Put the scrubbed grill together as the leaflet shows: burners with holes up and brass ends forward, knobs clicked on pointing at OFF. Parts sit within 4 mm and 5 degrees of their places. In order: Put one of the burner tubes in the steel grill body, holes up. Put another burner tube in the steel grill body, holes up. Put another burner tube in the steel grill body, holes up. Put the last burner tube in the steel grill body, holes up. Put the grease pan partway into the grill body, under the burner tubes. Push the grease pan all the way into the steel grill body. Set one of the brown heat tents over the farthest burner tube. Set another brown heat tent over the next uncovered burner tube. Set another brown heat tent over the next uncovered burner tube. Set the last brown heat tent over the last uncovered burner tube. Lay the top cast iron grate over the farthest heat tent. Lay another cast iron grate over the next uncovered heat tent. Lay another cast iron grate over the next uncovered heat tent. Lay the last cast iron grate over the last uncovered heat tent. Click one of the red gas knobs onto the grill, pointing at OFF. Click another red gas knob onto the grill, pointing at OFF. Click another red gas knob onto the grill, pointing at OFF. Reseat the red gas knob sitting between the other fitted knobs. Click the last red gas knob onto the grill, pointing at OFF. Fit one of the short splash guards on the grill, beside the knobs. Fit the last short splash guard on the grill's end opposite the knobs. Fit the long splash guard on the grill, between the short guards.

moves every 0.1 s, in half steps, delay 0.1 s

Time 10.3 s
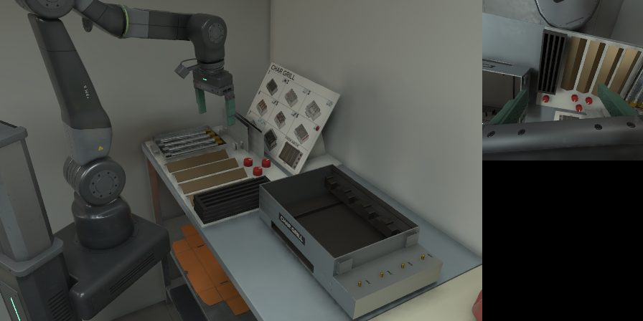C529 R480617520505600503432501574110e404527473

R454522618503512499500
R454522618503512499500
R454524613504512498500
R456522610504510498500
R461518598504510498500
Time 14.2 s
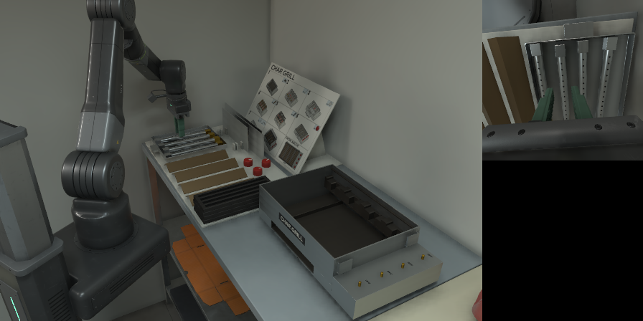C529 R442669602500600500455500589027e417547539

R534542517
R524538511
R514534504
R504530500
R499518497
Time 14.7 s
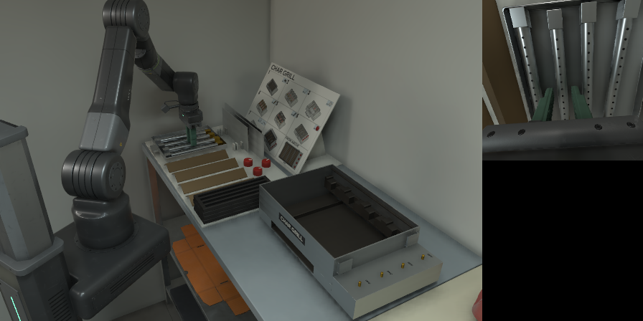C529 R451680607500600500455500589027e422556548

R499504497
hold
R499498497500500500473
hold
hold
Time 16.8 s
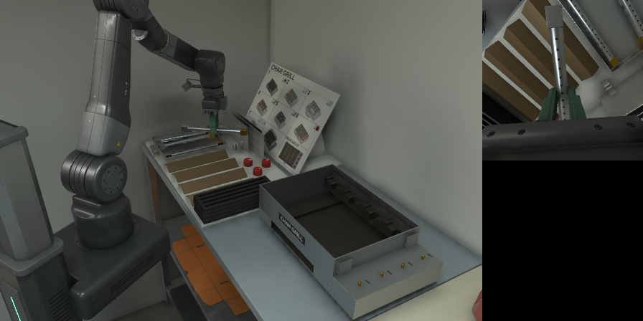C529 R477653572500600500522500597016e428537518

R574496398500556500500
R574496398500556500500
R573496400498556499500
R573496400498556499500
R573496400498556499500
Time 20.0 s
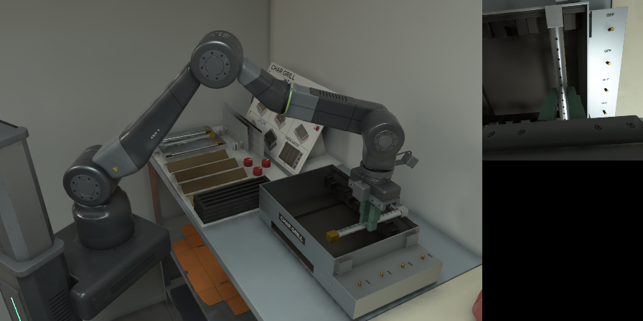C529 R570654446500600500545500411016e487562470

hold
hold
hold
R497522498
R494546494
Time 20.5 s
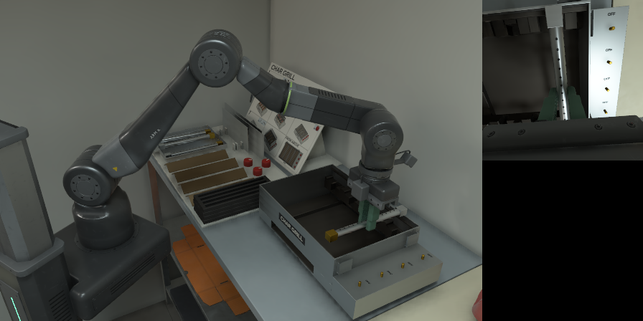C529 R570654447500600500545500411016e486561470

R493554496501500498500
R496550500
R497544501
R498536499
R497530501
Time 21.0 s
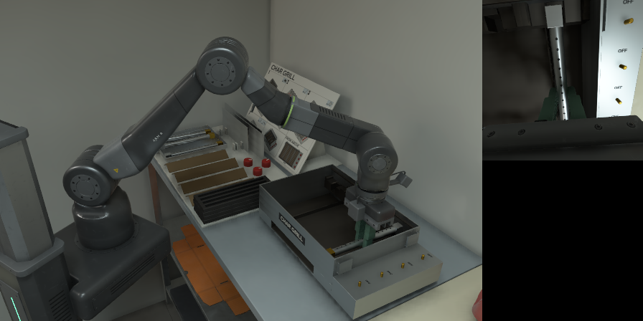C529 R569667446500600500545500411016e490565469

R497526501
R497514501
hold
hold
R498502499500500500512
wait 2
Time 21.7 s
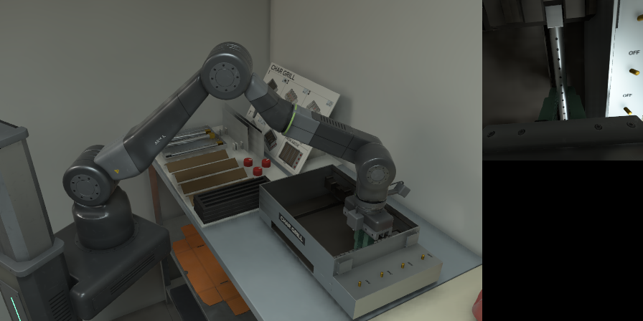C529 R569673446500600500545500411016e492568469

hold
hold
hold
hold
hold
R497468501
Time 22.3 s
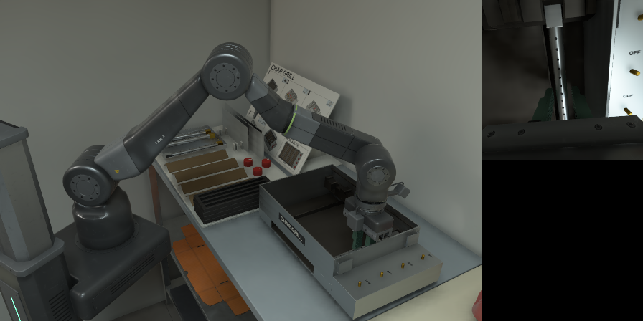C529 R569673446500600500545500411028e492568469

R496436502500498500500
R492410509500496500500
R484404518500490500500
R457424549500472500500
R431456579500456500500
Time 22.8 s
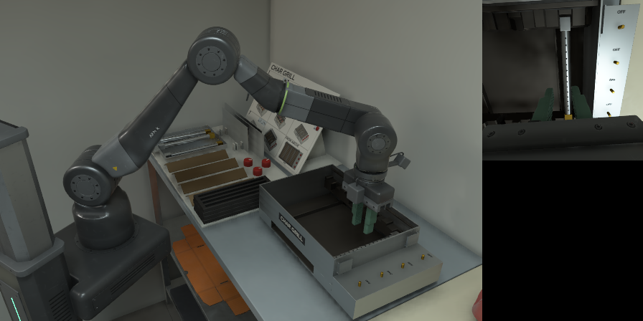C529 R567654449501600500551500414028e485560470

R420480596500448500500
R418496599500446500500
R416504598500446500500
R416504598502446501500
R416502598501446503500
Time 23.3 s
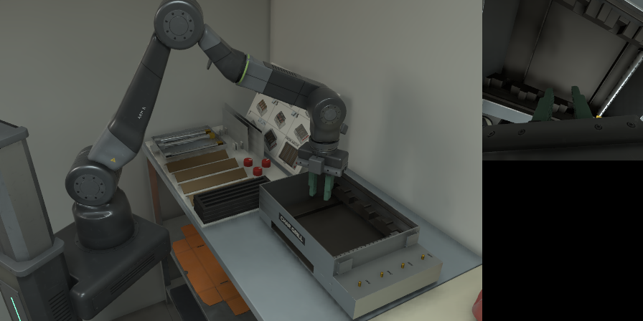C529 R545651476501600500586499449028e467545482

R416502598499446502500
R416504598500446500500
R416504598502446501500
R416504598502446501500
R418502599502446501500
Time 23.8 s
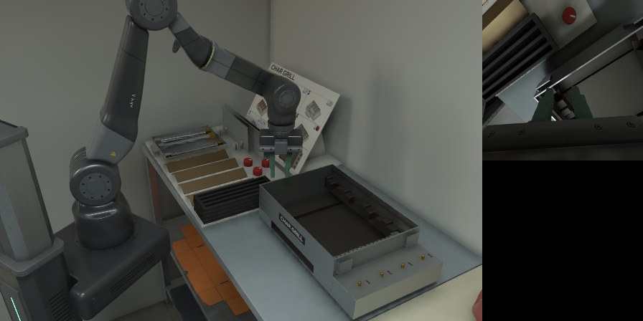C529 R522652503500600500600500500028e451537492

R416502598502448501500
R416504598502446501500
R418504599500446500500
R418504599500446500500
R418504599502446501500
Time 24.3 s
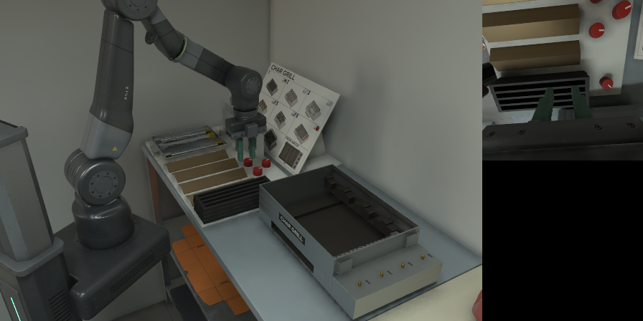C529 R499653531501600499587500550028e438534499

R418504599502446501500
R418502599502446501500
R418502599502446501500
R420504601502446501500
R420504601502446501500
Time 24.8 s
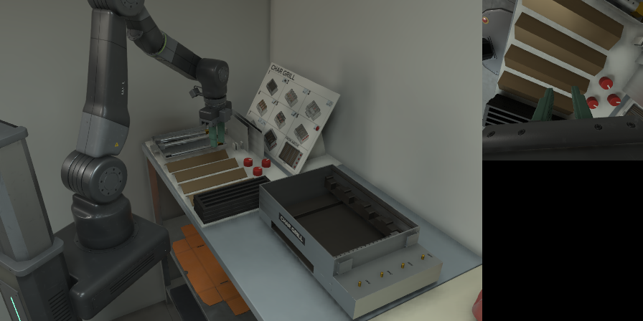C529 R476655558501600500550500587028e428534508

R418504599502446501500
R418504599502448501500
R418504599501446503500
R420504601501446503500
R420506601502448501500
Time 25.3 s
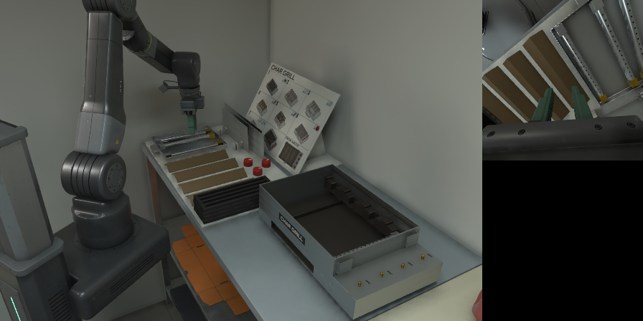C529 R453656585500600499499501600028e421537521

R422508597502448501500
R432514585502454501500
R444524569502464501500
R464532546502476501500
R481534523502486501500
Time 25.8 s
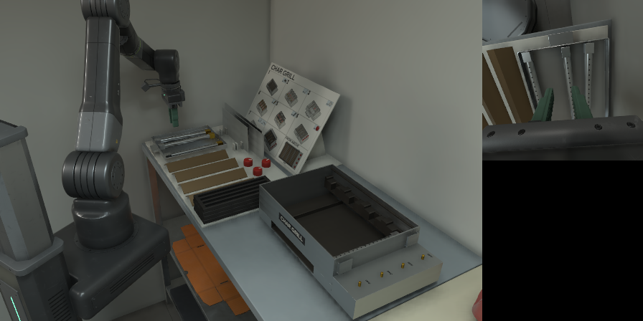C529 R435661608500600500458500591028e413545536

R493520507
R500506500
hold
R501498498500500500500
hold
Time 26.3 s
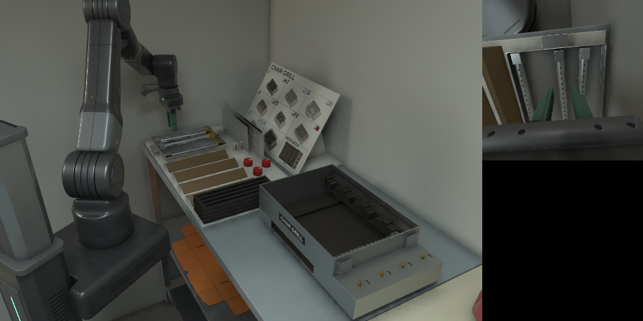C529 R433665610500600500455500589028e412548541

R503500499
R516514505
R530530512
R541542517
R545544519
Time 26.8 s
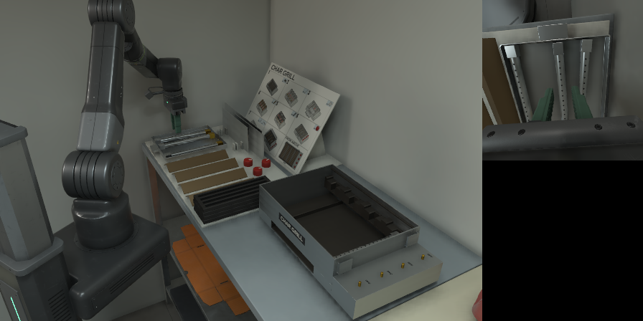C529 R438670612500600500455500589028e414551544

R536542514
R523536508
R511534505
R504530500
R501518498
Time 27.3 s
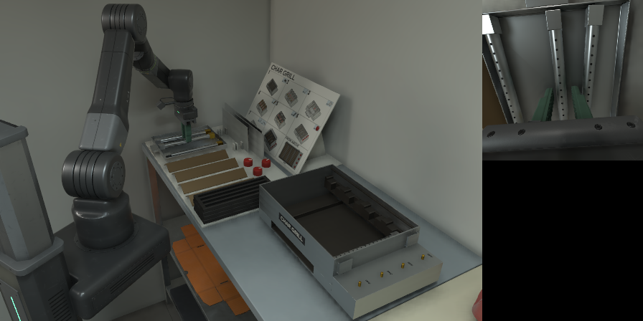C529 R445681616500600500455500589028e419559552

hold
hold
R499498497500500500472
hold
hold
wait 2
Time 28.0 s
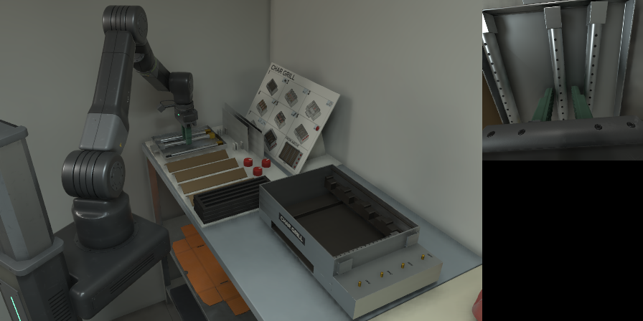C529 R445682616500600500455500589022e419560553

hold
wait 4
R503498495
hold
hold
hold
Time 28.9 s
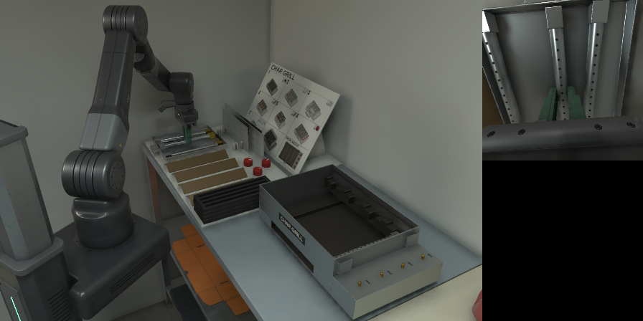C529 R445682615500600500455500589016e419560553

R501470498
R502438497500502500500
R506412490501506498500
R515404476500512500500
R538420448500528500500
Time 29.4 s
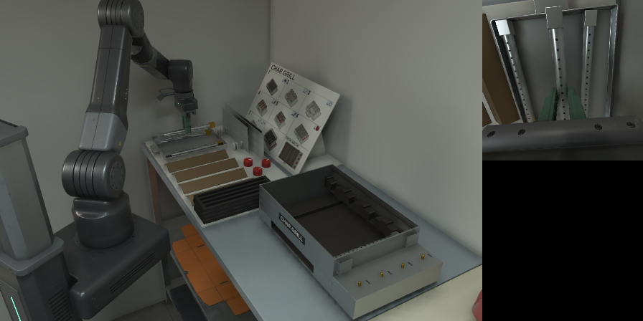C529 R446668614500600500458500591016e419554547

R560446420500546500500
R573470404500556500500
R575484401500558500500
R573488400500558500500
R572488401500558500500
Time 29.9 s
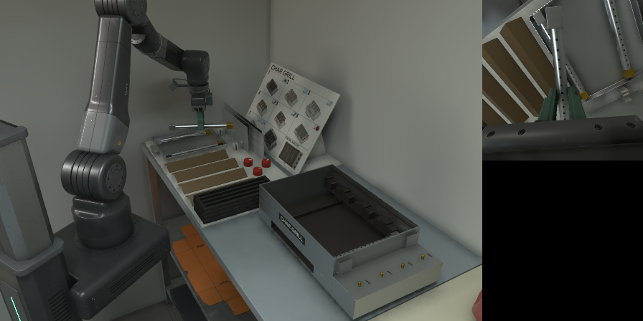C529 R464657591500600500503500600016e425543530

R573490400498558499500
R575490401498558499500
R574490402500558500500
R575490401500558500500
R573490400498558499500
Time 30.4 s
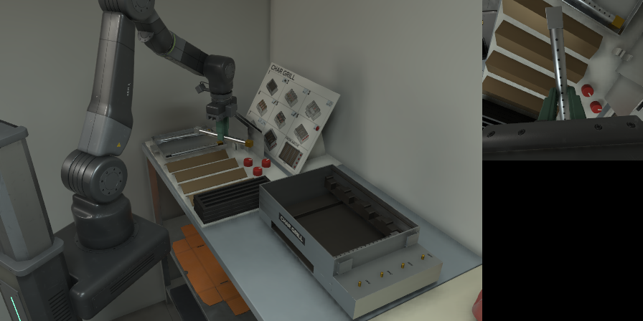C529 R484655564499600501556500583016e432537516

R573490400498558499500
R574490402498558499500
R575490401498558499500
R575488401498558499500
R574488402498558499500
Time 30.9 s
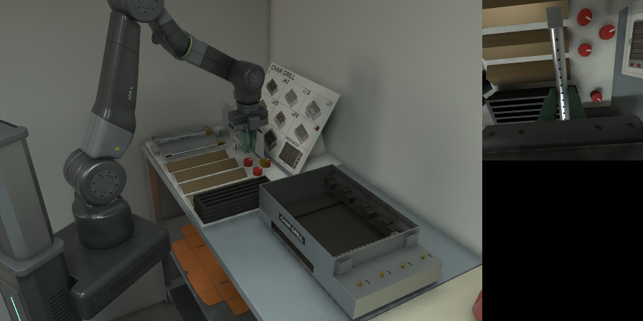C529 R505652537499600500592500540016e440536505

R574490402498558499500
R575490401498558499500
R575490401498556499500
R574490402498556499500
R574490402498558499500
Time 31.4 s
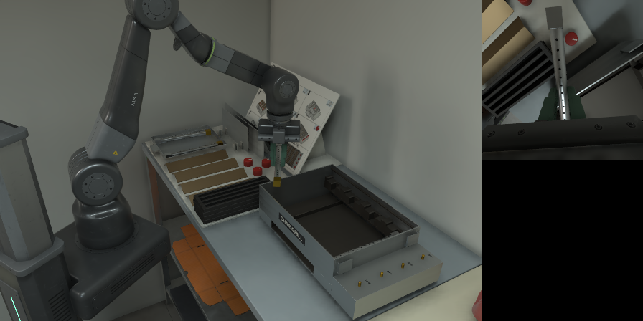C529 R526650510499600500599501485016e450537496

R574490402500558500500
R574490402501558498500
R574490402498558499500
R571490403498558499500
R569494406498554499500
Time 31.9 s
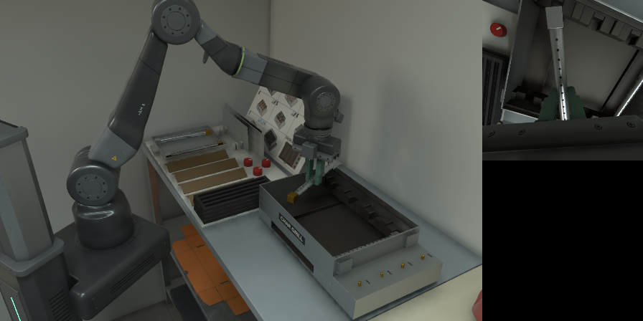C529 R547647483499600501575501434016e464543487

R560502417498548499500
R549514434498540499500
R532524457498526499500
R517530477499514497500
R504520490
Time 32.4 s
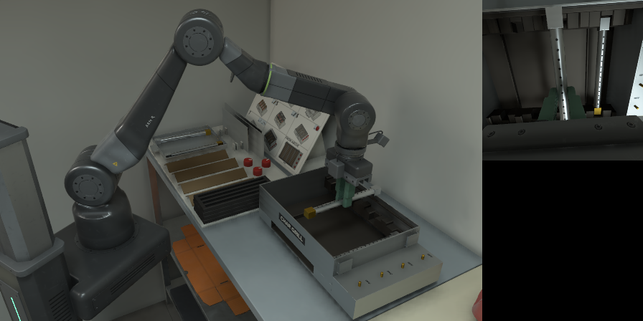C529 R560652464499600500547500411016e477552478

R498504496500502500500
R497498501
hold
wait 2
R496496502
hold
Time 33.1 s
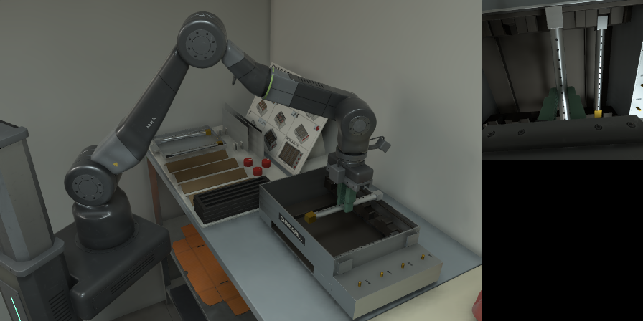C529 R561653464500600500545500411016e479553478

hold
R496498500
hold
hold
R497522501
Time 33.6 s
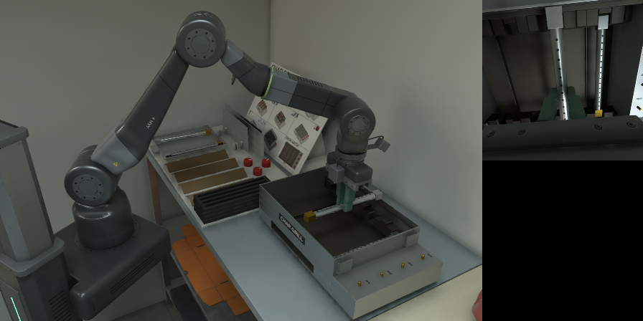C529 R560653464500600500545500411016e478553478

R497546501
R497554501
R498548499
R498542499
R497534501
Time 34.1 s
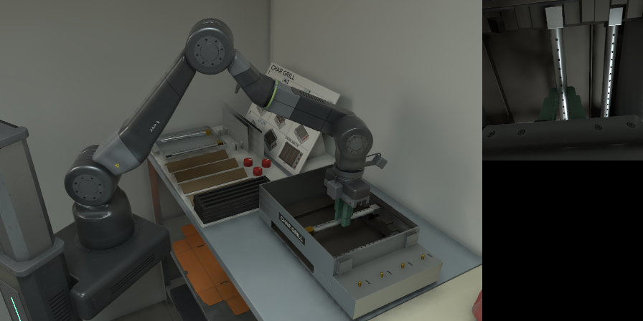C529 R560666464500600500545500411016e483557478

R497528501
R497524501
R498514499
hold
hold
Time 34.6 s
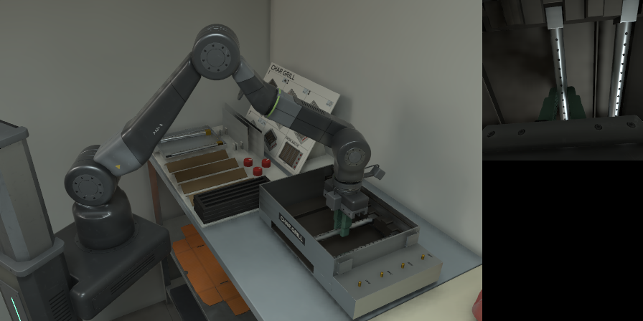C529 R560672464500600500545500411016e486560478

hold
hold
R497500501500500500512
hold
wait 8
R498468499
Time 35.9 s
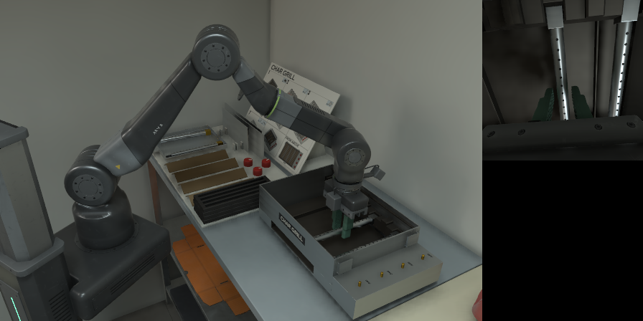C529 R560672464500600500545500411028e486560478

R497436501500498500500
R492410505500492500500
R488402516500482500500
R470424543500454500500
R452458569502426501500
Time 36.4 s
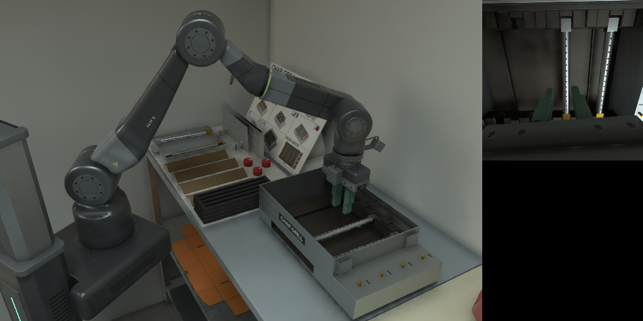C529 R559653467500600500555500417028e478553479

R444484581502414501500
R444498581501412503500
R444504581501412503500
R444504581502412504500
R445504579501412503500
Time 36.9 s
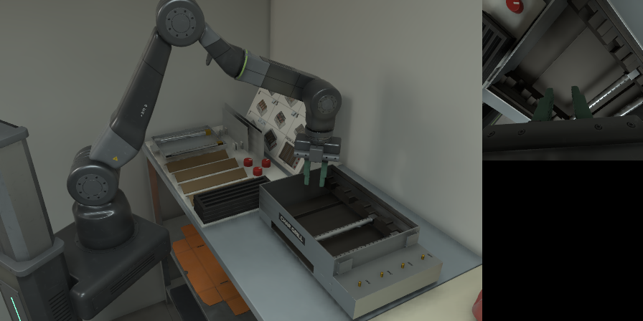C529 R544650489498600500599502484028e466545488

R445504579501412503500
R445506579501412503500
R445504579501412503500
R445504579499412502500
R445504579499412502500
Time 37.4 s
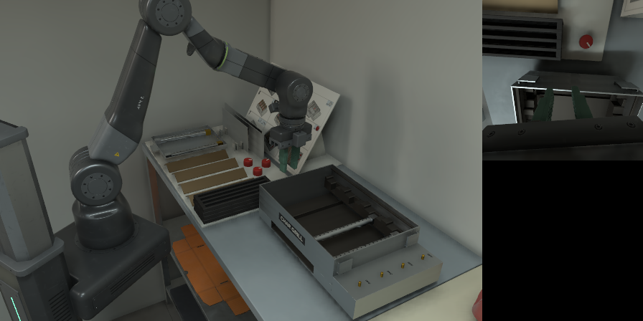C529 R529652511497600497577504564028e457541497

R445504579499412502500
R446504577499412502500
R446504577497412501500
R446504577497412501500
R447504580500412500500
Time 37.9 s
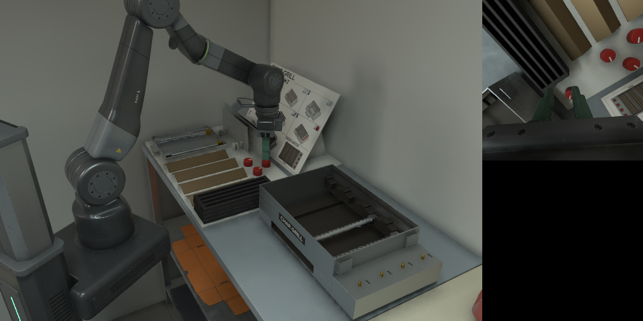C529 R515654533500600493502507600028e448539506

R447504580500412500500
R445504579498412499500
R447504580498412499500
R448504578498414499500
R450506579499414497500
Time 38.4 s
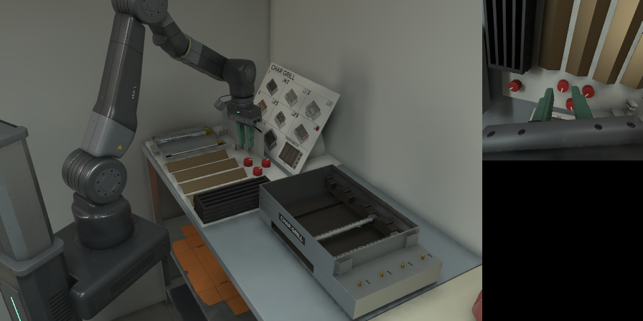C529 R500655556507600494426509567028e440539514

R447506580501412498500
R447504580500412500500
R447504580501412498500
R446504582501412498500
R446504582501412498500
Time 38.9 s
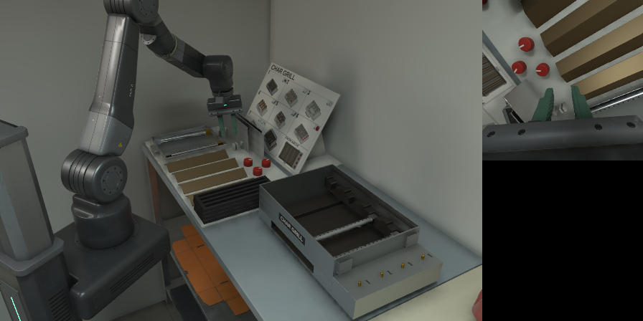C529 R486657579511599501401511488028e433540522

R447504580501412498500
R447504580503412499500
R444504581503412499500
R444506581503410499500
R444504581503412499500
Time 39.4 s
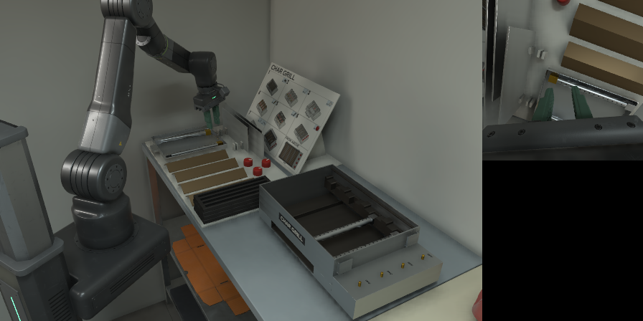C529 R470659602507599510444512418028e428544532

R445504579504412500500
R447504575504414500500
R453508567504424500500
R457512556503436499500
R470516540502452501500
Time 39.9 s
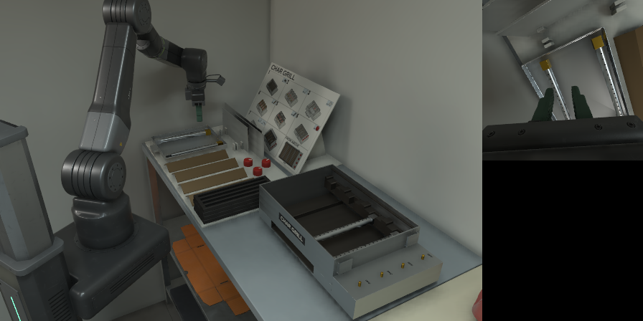C529 R456661623497599515518515403028e424551543

R479520525502468501500
R490514512502484501500
hold
hold
hold
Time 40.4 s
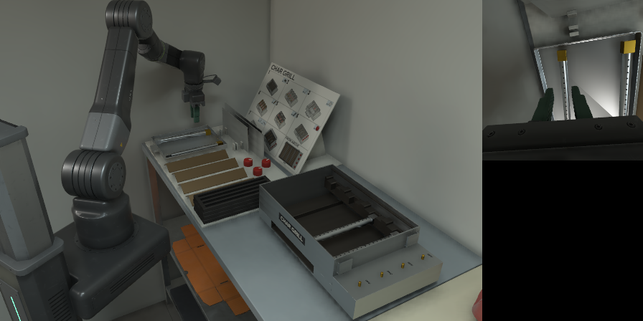C529 R452664628494599514538515409028e423556548

hold
R502498497
R505498496
hold
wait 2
R484514492
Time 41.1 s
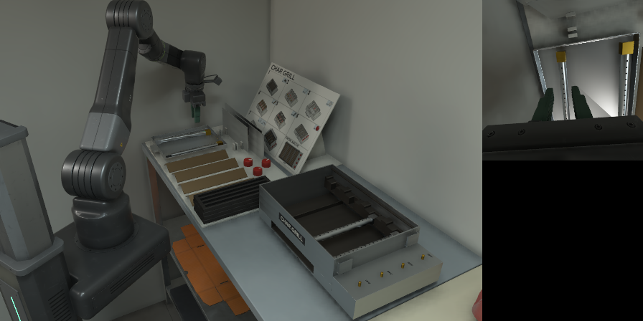C529 R453664628494599514538516409028e424556548

R465530487
R453540484500502500500
R450542485
R461540487
R472538492500502500500
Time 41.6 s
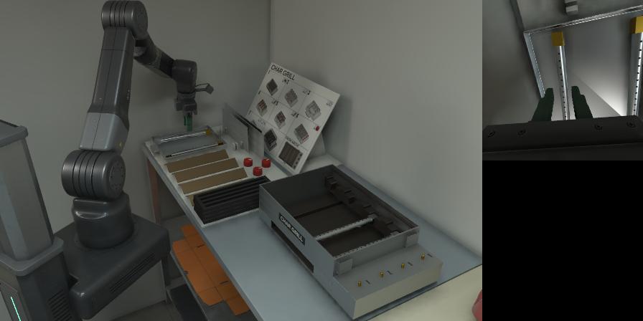C529 R444673625494599514537515408028e420556550

R485534498
R493530500
R498518499
hold
hold
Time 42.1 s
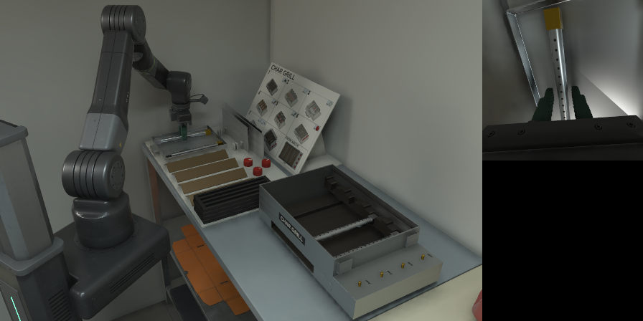C529 R440682625494599514536515408028e418560553

R501498498500500500472
hold
hold
R499498497
hold
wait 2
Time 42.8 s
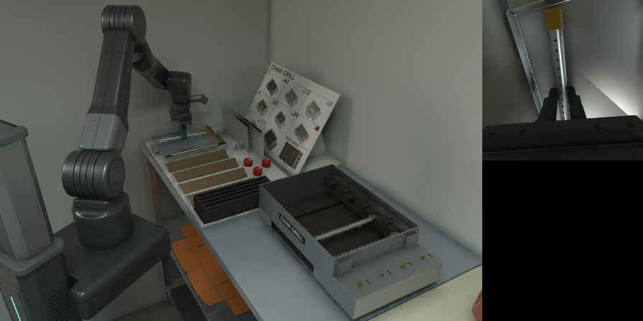C529 R440682625494599514536515408016e418560553

R504470493503502499500
R513444483503510499500
R537444453500528500500
R561462423499546502500
R577470405500558500500
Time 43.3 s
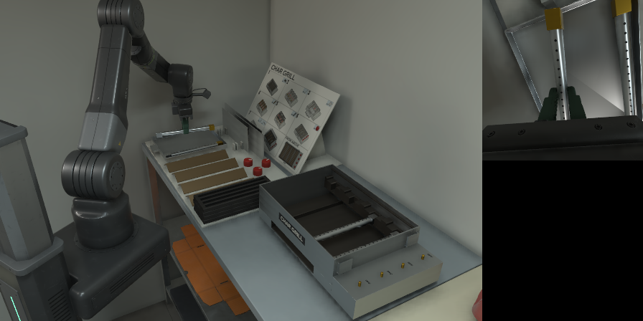C529 R445672618497599516522516404016e419554547

R580472399500562500500
R580474399498562499500
R582474398498562499500
R582474398500562500500
R580474397498562499500
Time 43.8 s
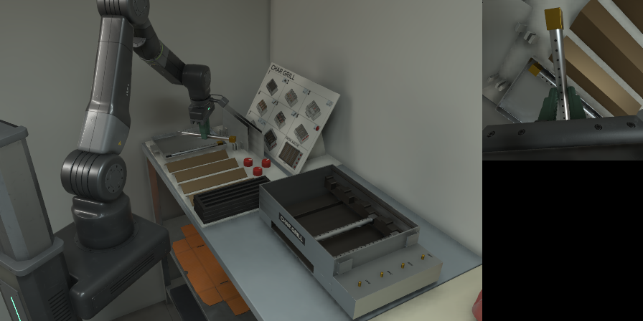C529 R468665590505599515464516408016e426543529

R580476397498562499500
R582476398498562499500
R582474398498562499500
R580474397498562499500
R578474396500562500500
